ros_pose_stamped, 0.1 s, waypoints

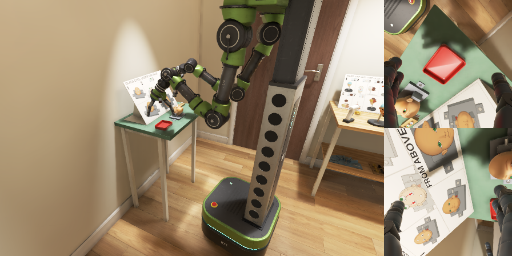R 628 47 989, 42 25 -87, -91 4 -42, 126, tips 0 -75 146, 12 74 147, -12 74 147. L 489 267 917, 4 -11 -99, 70 71 -6, 126, tips 0 75 145, 12 -74 147, -12 -74 147. Base. Camera -299 1049 1381, 52 -72 -46, -81 -59 1
right_pose: {position: {x: 0.6279, y: 0.0474, z: 0.9888}, orientation: {x: -0.691, y: 0.679, z: -0.063, w: 0.242}}
right_gripper: {position: 0.1261}
right_thumb: {thumb_x: 0.0000, thumb_y: -0.0750, thumb_z: 0.1455}
right_index: {index_x: 0.0115, index_y: 0.0737, index_z: 0.1467}
right_middle: {middle_x: -0.0115, middle_y: 0.0737, middle_z: 0.1467}
left_pose: {position: {x: 0.4892, y: 0.2666, z: 0.9168}, orientation: {x: 0.375, y: 0.925, z: -0.046, w: 0.038}}
left_gripper: {position: 0.1261}
left_thumb: {thumb_x: 0.0000, thumb_y: 0.0752, thumb_z: 0.1454}
left_index: {index_x: 0.0115, index_y: -0.0741, index_z: 0.1465}
left_middle: {middle_x: -0.0115, middle_y: -0.0741, middle_z: 0.1465}
base: {forward: 0.0000, left: 0.0000, turn_left: 0.000}

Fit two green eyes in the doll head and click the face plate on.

right_pose: {position: {x: 0.5770, y: 0.0414, z: 0.9539}, orientation: {x: -0.741, y: 0.665, z: -0.023, w: 0.089}}
right_thumb: {thumb_x: 0.0000, thumb_y: -0.0748, thumb_z: 0.1456}
right_index: {index_x: 0.0115, index_y: 0.0736, index_z: 0.1468}
right_middle: {middle_x: -0.0115, middle_y: 0.0736, middle_z: 0.1468}
left_pose: {position: {x: 0.4811, y: 0.2545, z: 0.9220}, orientation: {x: 0.431, y: 0.902, z: -0.017, w: 0.015}}
base: {forward: 0.0008, left: -0.0006, turn_left: -0.001}
